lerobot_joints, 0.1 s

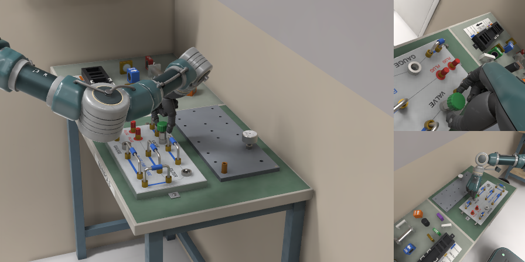R joints 66 40 -68 79 106 -81 -74, 541 -111 63, 0 -1 -100, -29 96 -1, 22, tips 15 21 124, 15 72 126, 6 43 74, -10 40 66, -22 39 59. Torso joints 689. Base. Camera 8 -1581 840, 35 82 -45, 92 -38 2
{"j1.pos": 66.3, "j2.pos": 40.4, "j3.pos": -68.4, "j4.pos": 79.5, "j5.pos": 106.2, "j6.pos": -81.2, "j7.pos": -73.9, "grip.pos": 23, "thumb_x.pos": 15.1, "thumb_y.pos": 21.0, "thumb_z.pos": 124.0, "index_x.pos": 15.2, "index_y.pos": 72.4, "index_z.pos": 125.6, "middle_x.pos": 6.3, "middle_y.pos": 43.3, "middle_z.pos": 74.0, "ring_x.pos": -9.7, "ring_y.pos": 40.4, "ring_z.pos": 65.6, "little_x.pos": -21.5, "little_y.pos": 39.3, "little_z.pos": 59.2, "t1.pos": 689.1, "forward.pos": 0.0, "left.pos": 0.0, "turn_left.pos": 0.0}

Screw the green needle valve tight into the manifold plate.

{"j1.pos": 69.5, "j2.pos": 32.3, "j3.pos": -70.2, "j4.pos": 68.4, "j5.pos": 107.2, "j6.pos": -97.3, "j7.pos": -97.0, "grip.pos": 16, "thumb_x.pos": 15.1, "thumb_y.pos": 25.0, "thumb_z.pos": 124.0, "index_x.pos": 15.2, "index_y.pos": 66.4, "index_z.pos": 125.6, "middle_x.pos": 6.2, "middle_y.pos": 43.5, "middle_z.pos": 73.5, "ring_x.pos": -9.8, "ring_y.pos": 40.4, "ring_z.pos": 65.7, "little_x.pos": -21.3, "little_y.pos": 39.3, "little_z.pos": 59.2, "t1.pos": 689.0, "forward.pos": -0.1, "left.pos": 0.0, "turn_left.pos": 0.0}
